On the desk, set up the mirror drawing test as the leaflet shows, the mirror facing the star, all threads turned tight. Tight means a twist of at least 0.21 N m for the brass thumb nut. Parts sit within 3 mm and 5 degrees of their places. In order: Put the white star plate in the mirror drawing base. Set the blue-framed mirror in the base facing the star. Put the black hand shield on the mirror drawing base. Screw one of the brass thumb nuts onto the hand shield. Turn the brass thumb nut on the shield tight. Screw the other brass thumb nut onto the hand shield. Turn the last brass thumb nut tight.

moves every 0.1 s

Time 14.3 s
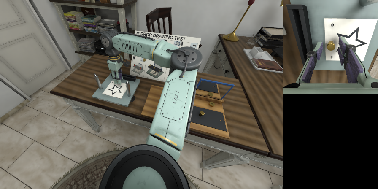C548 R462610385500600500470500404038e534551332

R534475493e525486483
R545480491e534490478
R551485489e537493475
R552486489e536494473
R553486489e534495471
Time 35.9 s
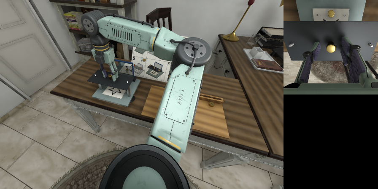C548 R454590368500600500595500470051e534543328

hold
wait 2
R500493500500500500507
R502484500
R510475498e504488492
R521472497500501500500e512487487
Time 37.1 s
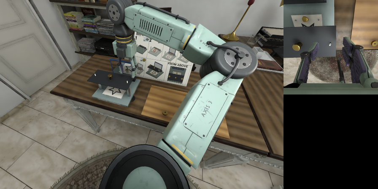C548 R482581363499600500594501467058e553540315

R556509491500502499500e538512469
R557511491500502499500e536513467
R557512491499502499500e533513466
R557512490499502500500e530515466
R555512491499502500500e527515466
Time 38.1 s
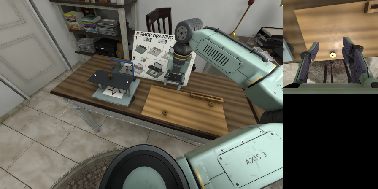C548 R540593354499600500592501460058e582551278

R556515491499503500500e511512471
R555514491e509512473
R556515490500502499500e508513474
R557516491500502499500e507514476
R556515491500503499500e505511480
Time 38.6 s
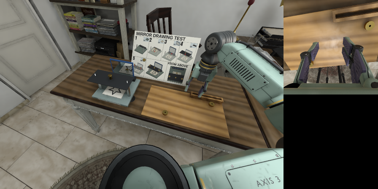C548 R568601350499600500590500457058e587558264

R555516491e504511483
R555516491500502499500e503510484
R551515492501502499500e503511488
R547513492e502508491
R535510494500501499500
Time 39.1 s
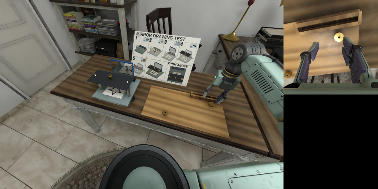C548 R594609345500600500589500454058e588563257

R524507496
R511503499
hold
hold
hold
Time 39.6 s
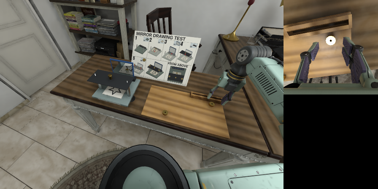C548 R599610345500600500589500453058e589564256

hold
R500508500500500500488
R500517499
R500522499
R500519500
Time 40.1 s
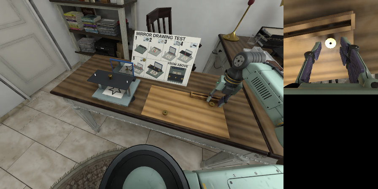C548 R599616345500600500588500453046e589567256

R500517500e501507499
R500514500e500503497
R499509500e500502498
hold
hold
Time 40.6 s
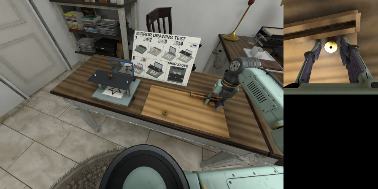C548 R599621345500600500589500453046e589570255

R500500500500500500460
R500500500500500500460
R500500500500500500460
R500500500500500500460
hold
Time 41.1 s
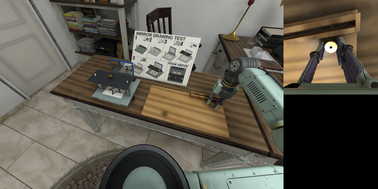C548 R599621345500600500589500453028e589570255

hold
hold
hold
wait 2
R500492500
R498485500500498500500
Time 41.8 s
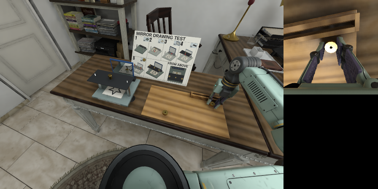C548 R599619345500600500589500454027e589569255

R485478502500494500500
R469477505500490500500e499489504
R456476507500486500500e498485507
R449478507500484501500e498488509
R446480507500483501500e498492512
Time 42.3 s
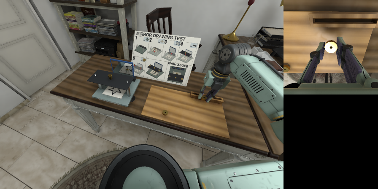C548 R580608347501600500596500474027e588564258

R447481507500483501500e497490517
R446482508499482501500e496489521
R445483508500482500500e495490523
R445484508500483500500e494491526
R445484507500483501500e493492528
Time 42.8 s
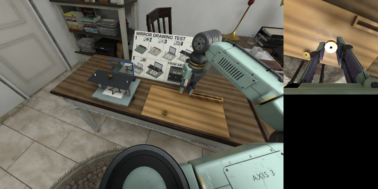C548 R552599351501600500600499504027e586558268

R446484508500483501500e491490530
R445484508500483501500e489489532
R444485508500483500500e486489536
R445486508500483500500e484489536
R444486508500483501500e482489536
